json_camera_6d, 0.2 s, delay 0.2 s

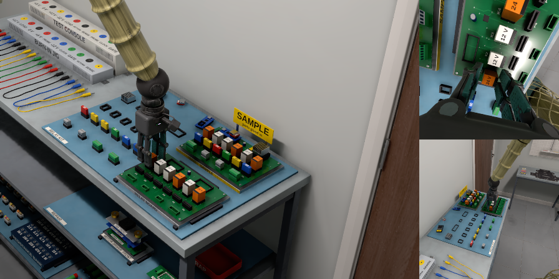R -163 43 1849, -6 83 55, -72 35 -60, 38. Base. Camera 1147, 6 -83 -56
{"arm": {"position": [-0.163, 0.043, 1.849], "rotation": [0.690, 0.437, -0.577, -0.721, 0.346, -0.601], "gripper": 0.038}, "base": [0.000, 0.000, 0.000]}

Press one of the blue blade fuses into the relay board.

{"arm": {"position": [-0.163, 0.036, 1.844], "rotation": [0.690, 0.438, -0.576, -0.721, 0.347, -0.600], "gripper": 0.035}, "base": [0.000, 0.000, 0.000]}
